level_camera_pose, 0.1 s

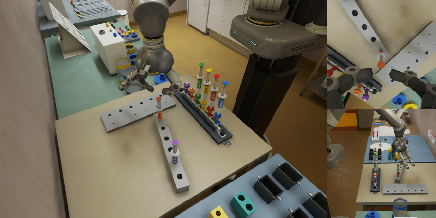R -35 420 511, 0 100 2, -93 0 37, 30, tips 0 -28 157, 30 124 157, 0 25 161, -30 125 157. Base. Camera 599, -3 70 71, 100 4 0
R491605378500600502407500537030t500500500i500500500m500500500r500500500 B500500500

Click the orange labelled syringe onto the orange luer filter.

R491608378500600502407499537030
